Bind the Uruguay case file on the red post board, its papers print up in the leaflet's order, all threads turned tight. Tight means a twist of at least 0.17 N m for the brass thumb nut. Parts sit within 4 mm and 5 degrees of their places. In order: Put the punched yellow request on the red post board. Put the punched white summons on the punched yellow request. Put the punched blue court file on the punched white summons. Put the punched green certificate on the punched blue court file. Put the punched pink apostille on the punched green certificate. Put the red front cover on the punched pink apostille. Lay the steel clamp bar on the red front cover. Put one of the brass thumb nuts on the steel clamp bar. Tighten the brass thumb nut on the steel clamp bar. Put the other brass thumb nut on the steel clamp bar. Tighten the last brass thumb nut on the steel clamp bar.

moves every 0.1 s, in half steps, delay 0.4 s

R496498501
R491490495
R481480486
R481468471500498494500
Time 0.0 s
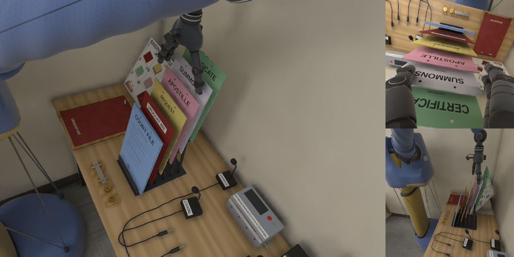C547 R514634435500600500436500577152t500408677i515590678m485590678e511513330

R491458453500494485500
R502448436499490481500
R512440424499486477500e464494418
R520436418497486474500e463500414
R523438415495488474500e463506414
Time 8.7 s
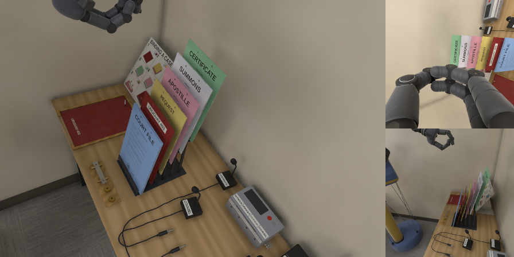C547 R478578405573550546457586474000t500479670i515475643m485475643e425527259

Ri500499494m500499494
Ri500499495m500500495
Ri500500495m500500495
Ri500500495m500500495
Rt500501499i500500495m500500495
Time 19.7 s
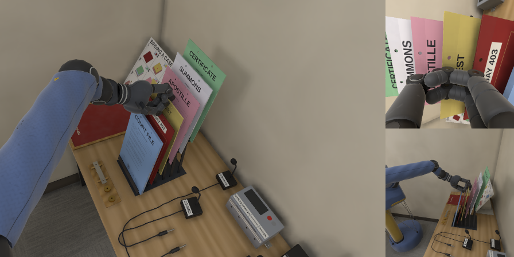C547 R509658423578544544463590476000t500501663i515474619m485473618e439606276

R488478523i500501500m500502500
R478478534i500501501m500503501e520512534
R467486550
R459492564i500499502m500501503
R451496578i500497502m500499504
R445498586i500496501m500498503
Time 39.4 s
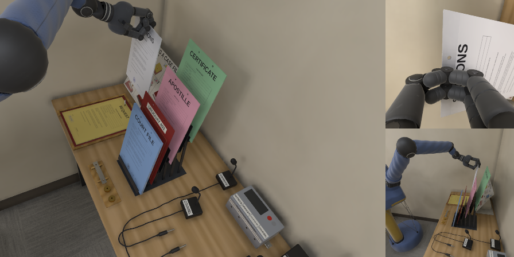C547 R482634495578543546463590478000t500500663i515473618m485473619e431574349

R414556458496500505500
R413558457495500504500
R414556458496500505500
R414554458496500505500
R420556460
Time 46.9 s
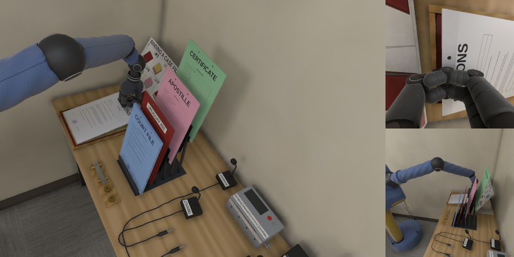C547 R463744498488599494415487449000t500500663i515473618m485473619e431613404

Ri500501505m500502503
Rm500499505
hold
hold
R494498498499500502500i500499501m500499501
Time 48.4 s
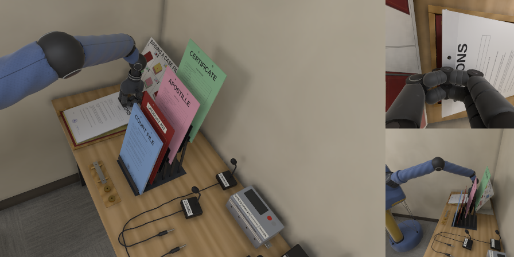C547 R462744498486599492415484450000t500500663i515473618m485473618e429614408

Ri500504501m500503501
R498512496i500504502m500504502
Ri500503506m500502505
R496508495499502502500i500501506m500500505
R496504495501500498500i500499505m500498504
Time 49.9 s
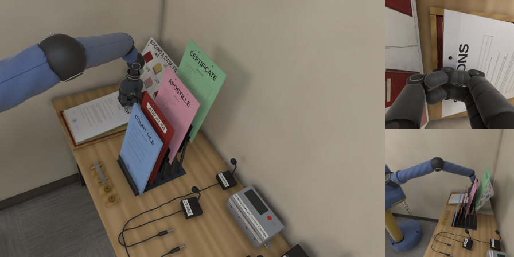C547 R463742498490599495414488450000t500502663i515475617m485475618e431613404

Ri500498504
Rm500499504
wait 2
R495498496499498502500
R492502494499498504500
R494506495499498504500
R496506495
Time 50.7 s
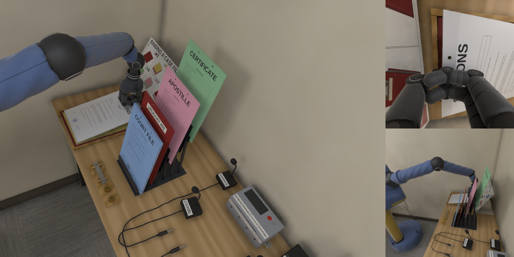C547 R463742498490599494414488450000t500500663i515474618m485474619e431613404

R498504496498500503500
R498504496
R497506498499500504500
R497508498498500506500
hold
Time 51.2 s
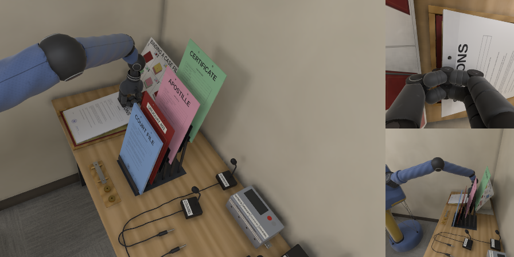C547 R462744497487599493415485449000t500500663i515474618m485473619e430614406

hold
R498494496
hold
hold
hold
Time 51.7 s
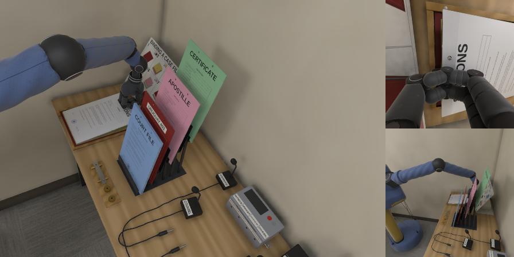C547 R462747497484598491416481449000t500500663i515473618m485474619e429616408

Rt500489503i500502501m500502500
Rt500491500i500503501m500503500
Rt500491500i500504502m500504501
Rt500491500i500502501m500501501
Rt500492500i500499500m500499500
Rt500492500
Rt500492499
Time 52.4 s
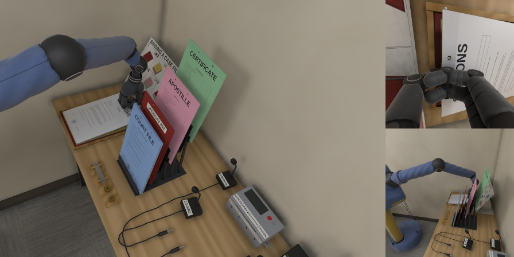C547 R462746497484598491416481449000t500492664i515475619m485475619e430616408

Rt500492499
Rt500492499
Rt500496499
Rt500503498
Rt500511496
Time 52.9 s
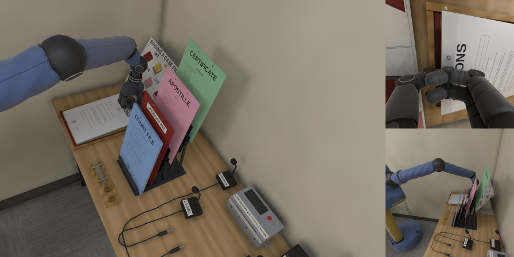C547 R462746497484598491416481449000t500480664i515475619m485475619e430616408

R498496499501500498500t500517494
R498496499502500494500t500517494
R498496499503500492500t500517493
R501496498506500492500t500512494i500499500
R503496500507500490500t500506496m500499501
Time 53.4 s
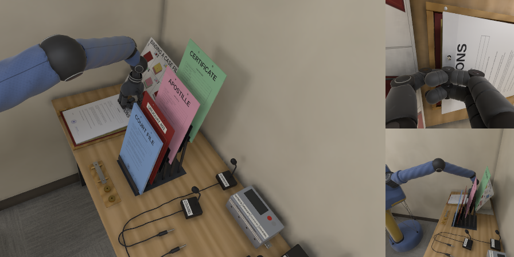C547 R462746497484598491416481449000t500480662i515475619m485475619e430616408

R503496500507498490500t500499498
R502496501505498489500t500493500i500498501m500498502
R500498500505500489500t500491501
R502496501507500490500t500489502i500499502m500500502
R503496500506500492500t500499504i500502500m500502499
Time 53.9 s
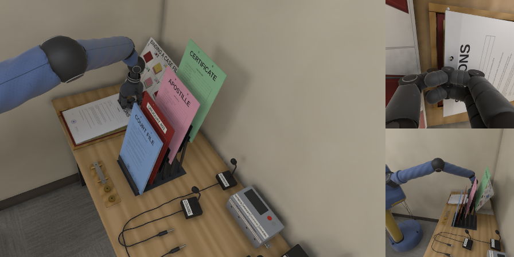C547 R463747498491599495415489449000t500491660i515475618m485475619e432615404

R502496501506500492500t500505499
R500496500505500489500t500508496i500501499m500501499
R502496501505500489500t500503498
R502496501507500490500
R503498500507500490500
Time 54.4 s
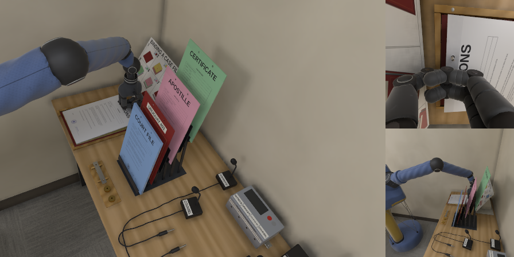C547 R464747499499600500415499448000t500481663i515474619m485474619e434613400

R502494497505500489500t500499501
R500484500507498487500
R497466500508498486500t500499501
R497448498510500483500t500499501
R489424492514500481500t500499501e512474457
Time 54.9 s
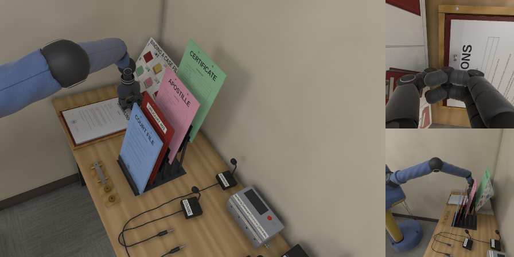C547 R465747499507600505415509448000t500486661i515475619m485475619e435612396

R479408485514500478500t500499501e515472444
R474402474514502478500t500499502e518478437
R471404465512502479500e517478436
R472414453510500483500t500499502e515480435
R471416445507500483500t500499502e515482432
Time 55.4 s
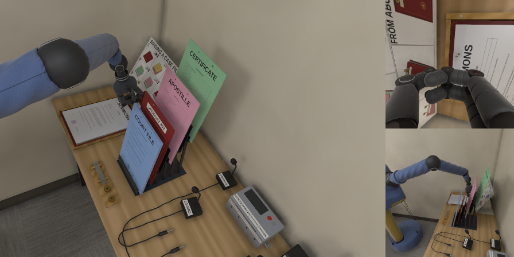C547 R465735499523596515418527449000t500484663i515475619m485475619e439605384

R471424435506500485500e513486431
R471426435505500486500e512488432
R471426435505502486500e508488437
R472426433508502486500e506486437
R472426433508500486500e502484435
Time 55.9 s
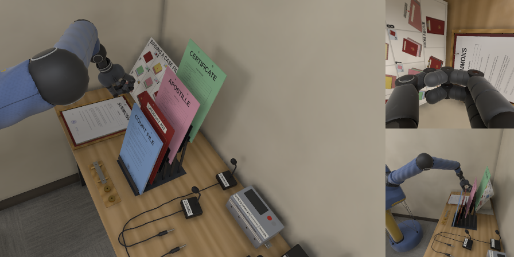C547 R459713489538589524424545453000t500483665i515475619m485475619e443600367

R472424433506500485500e492468440
R474426430506502485500e465424443
R485428425506502485500e439388434
R495432418507502483500e437396420
R515446415509502484500e457438410
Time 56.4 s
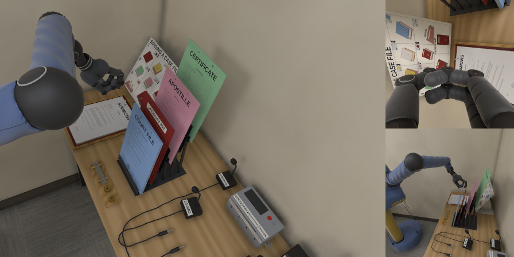C547 R452692471549581532431559458000t500483666i515475619m485475619e445594343

R531460416508500486500e481480403
R545474421507500487500
R552484424507502487500
R555488427508502486500
R555488427508502486500
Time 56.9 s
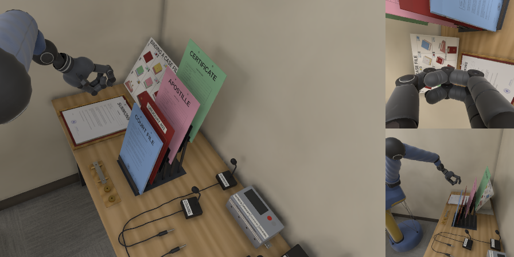C547 R452675450561569538441572464000t500483666i515475619m485475619e432573321

R559488424508502486500
R562490424508500486500
R568494426508500486500e483534394
R570496434505502489500e483534407
R566500446e487534426
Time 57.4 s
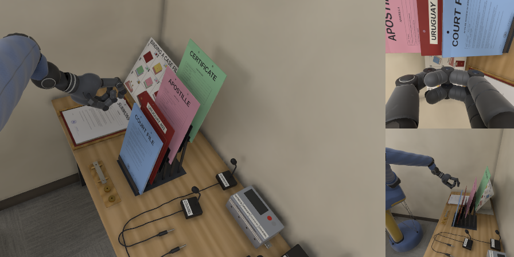C547 R466672432568560542449580469000t500483666i515475619m485475619e431578299

R553500464501500498500e491530447
R534500480
R516498492
hold
hold
